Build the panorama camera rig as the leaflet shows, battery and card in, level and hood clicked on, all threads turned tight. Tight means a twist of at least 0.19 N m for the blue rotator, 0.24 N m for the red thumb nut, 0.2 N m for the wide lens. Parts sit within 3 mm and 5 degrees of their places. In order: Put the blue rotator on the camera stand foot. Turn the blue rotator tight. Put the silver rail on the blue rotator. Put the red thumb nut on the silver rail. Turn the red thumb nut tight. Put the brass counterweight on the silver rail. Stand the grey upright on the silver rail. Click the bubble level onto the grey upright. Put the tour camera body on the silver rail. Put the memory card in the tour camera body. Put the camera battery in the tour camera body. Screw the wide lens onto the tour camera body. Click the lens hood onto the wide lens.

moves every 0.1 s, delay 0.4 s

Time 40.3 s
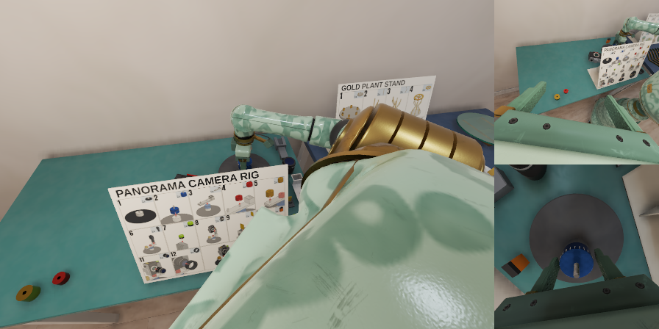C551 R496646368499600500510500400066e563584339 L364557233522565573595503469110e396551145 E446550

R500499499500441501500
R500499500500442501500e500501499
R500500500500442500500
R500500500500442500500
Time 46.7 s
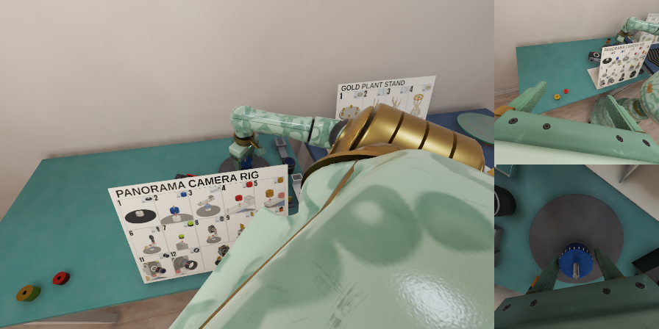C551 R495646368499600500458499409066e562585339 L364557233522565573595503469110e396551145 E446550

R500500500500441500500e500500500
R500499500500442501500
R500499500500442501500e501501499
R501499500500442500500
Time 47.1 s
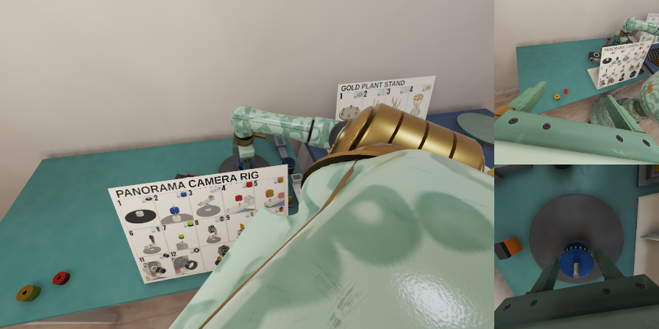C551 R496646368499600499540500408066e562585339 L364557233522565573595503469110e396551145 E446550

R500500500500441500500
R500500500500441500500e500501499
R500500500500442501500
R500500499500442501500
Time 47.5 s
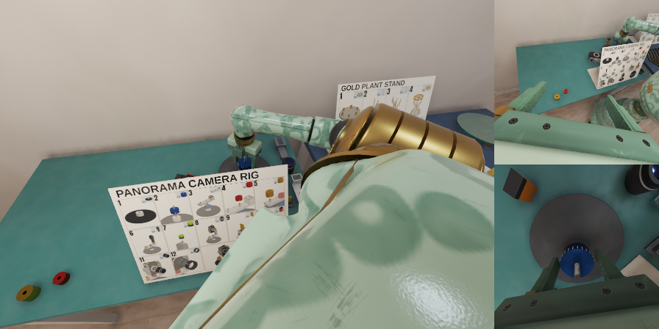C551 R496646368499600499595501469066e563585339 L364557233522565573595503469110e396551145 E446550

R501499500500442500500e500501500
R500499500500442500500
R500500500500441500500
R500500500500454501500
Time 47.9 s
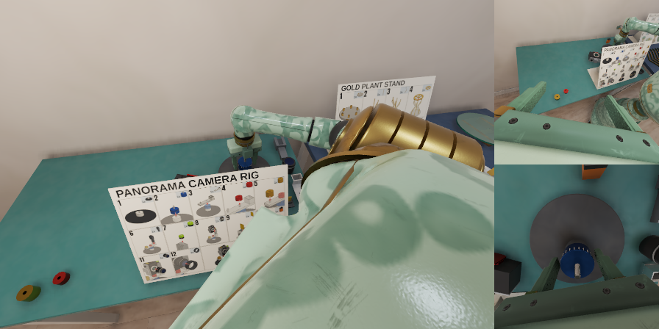C551 R495646368498600499586502551066e563585339 L364557233522565573595503469110e396551145 E446550

R501500500500477500500
R501500499500494500479
hold
R500499500
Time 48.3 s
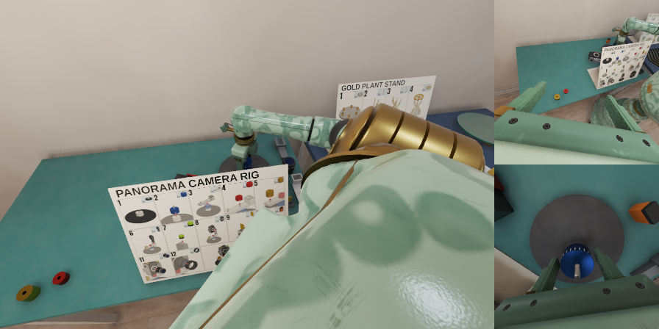C551 R495646369499600500525501597066e563584339 L364556233522565573595503469110e396551145 E446550

hold
R500499500500512500491e499503498
R500499500500533500500
R500499500500549500500
R500499499500555500500
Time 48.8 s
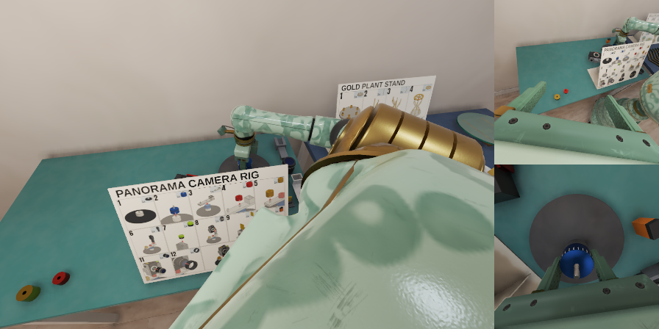C551 R496646368499600500519501598053e563584339 L364556233522565573595503469110e396551145 E446550

R500499499500555500500e499501499
R500499499500555500500
R500499499500555500500
R500499499500556500500
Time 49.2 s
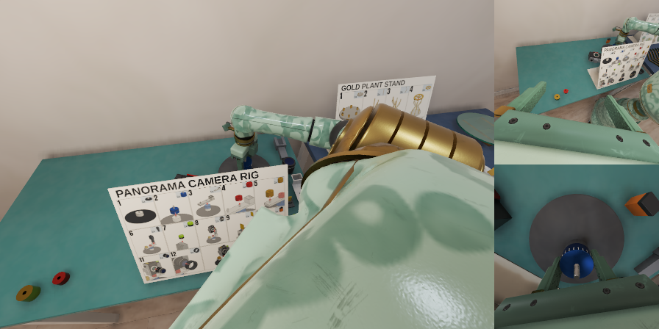C551 R496646369499600500564501576053e563584339 L364557233522565573595503469110e396551145 E446550

R500499499500556500500e499502499
R499499499500555500500
R499499499500555499500
R499499499500555499500
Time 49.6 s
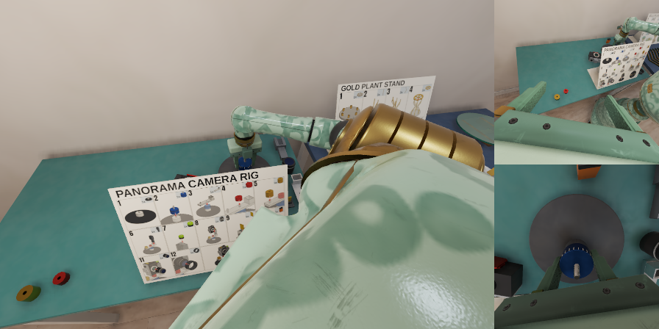C551 R496647369498600500600502507053e563584339 L364557233522565573595503469110e396551145 E446550

R499499499500555500500e499501500
R499499499499556500500
R499499499499556500500
R499499499499555500500e499501500
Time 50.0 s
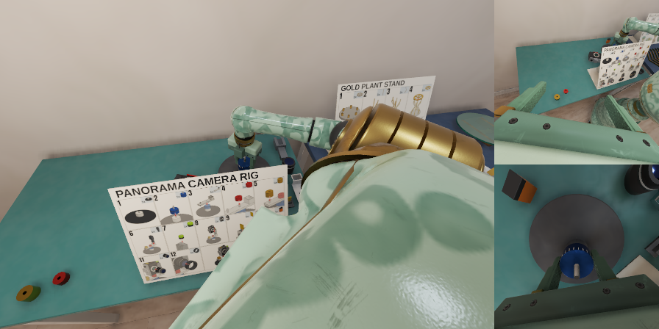C551 R495647369498600500574501433053e562585339 L364557233522565573595503469110e396551145 E446550

R499499500500555500500
R499499500500556500500
R499499500500556500500e499501499
R499499500500555500500
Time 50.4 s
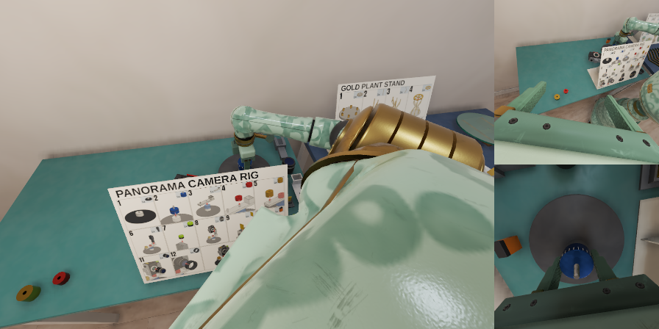C551 R496647369499600500504500400053e562585339 L364557233522565573595503469110e396551145 E446550

R499499500500555500500
R499499500500555500500
R499499500500556500500e499502500
R499499500500556500500
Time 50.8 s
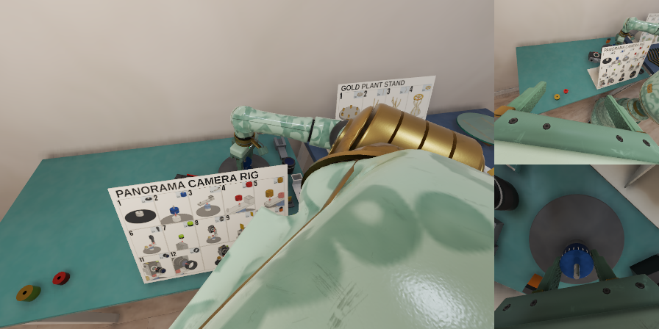C551 R496647368499600500431499428053e562585339 L364557233522565573595503469110e396551145 E446550

R499500499500558500500
R499500499500558500500
R499499499500547500500e499502499
R499499500500525500500
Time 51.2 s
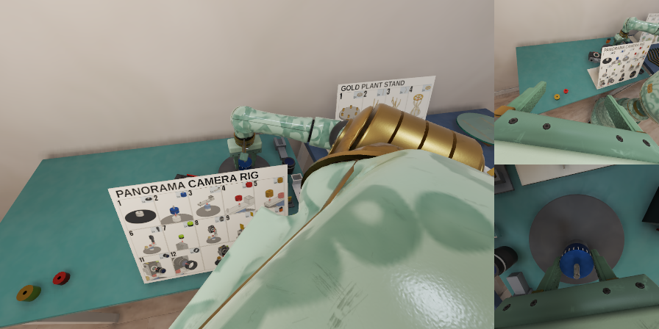C551 R496647369499600499400499497053e562585339 L364557233522565573595503469110e396551145 E446550

hold
hold
hold
R499500500500501501513
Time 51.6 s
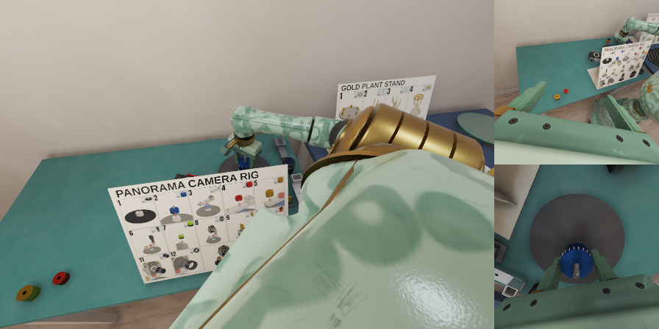C551 R496647368499600499421500561053e562585339 L364557233522565573595503469110e396551145 E446550

hold
hold
hold
R501496500
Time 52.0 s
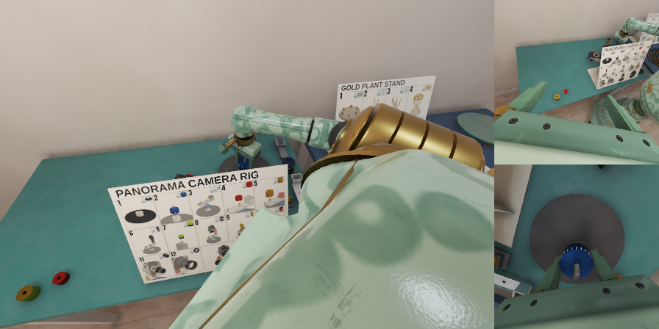C551 R496646368499600499422500563057e562585339 L364557233522565573595503469110e396551145 E446550

R501491500
R501483500
R500473500
R501467499500497500500
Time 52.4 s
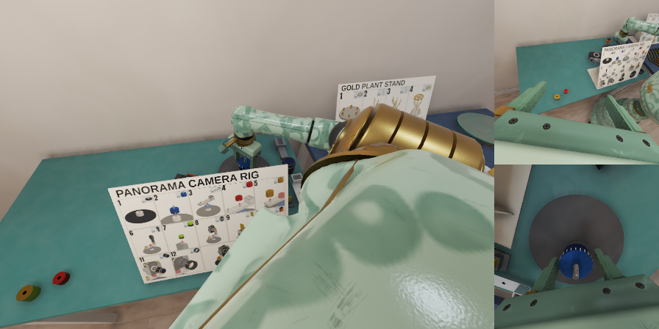C551 R495646368498600499423499563066e563585339 L364557233522565573595503469110e396551145 E446550

R503467498500491501500
R507473497501481503500e515482502
R510481495501471506500e521487495
R513489492501462507500e524492490
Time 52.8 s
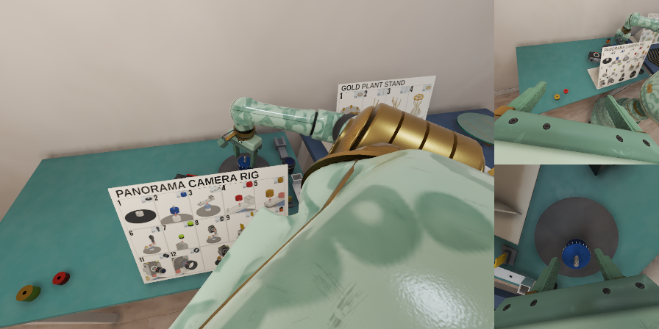C551 R496636368498600500422499562066e565579342 L364557233522565573595503469110e396551145 E446550

R515494491503456507500e525500484
R515497491505454508500e524510477
R516499491506454508500e522518471
R517500490508454507500e519521468
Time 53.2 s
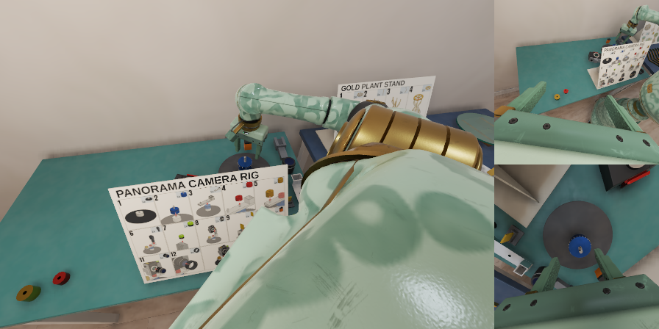C551 R499628366491600500404491528066e573573341 L364557233522565573595503469110e396551145 E446550

R518501490510454506500e516522465
R518502490512454506500e514522463
R519503490513454505500e512521462
R519503489515454504500e510520462
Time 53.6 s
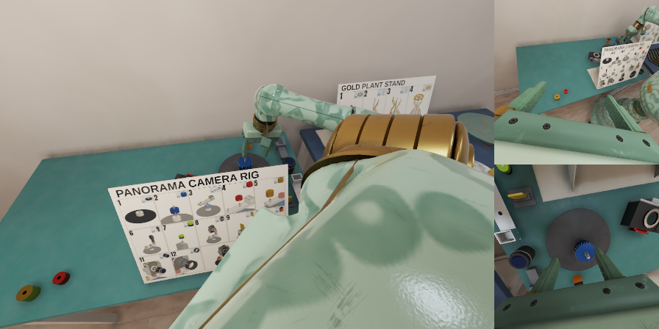C551 R506627363479598500409481462066e582579329 L364556233522565573595503469110e396551145 E446550

R520504490517454503500e508518461
R521506490518454501500e506516460
R522507489519455499500e504513460
R522508489520456497500e503511460
